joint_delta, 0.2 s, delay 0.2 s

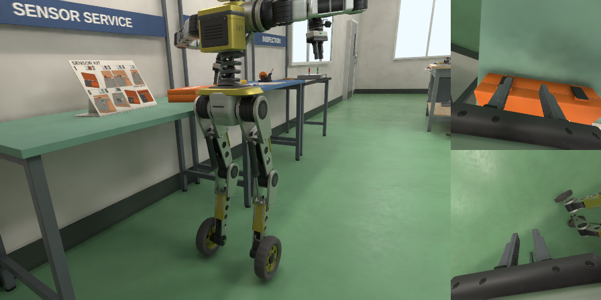R joints 98 52 -94 108 -87 100 -16, 415 -252 1044, -5 -16 -99, -94 33 0, 25. L joints 77 63 -88 87 -107 88 -54, 457 429 928, -4 25 -97, -98 -18 -1, 51. Torso joints 461. Base. Camera -1092 -727 1011, 78 56 -28, 57 -82 -5

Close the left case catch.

L565464533489525595500545 B500500500
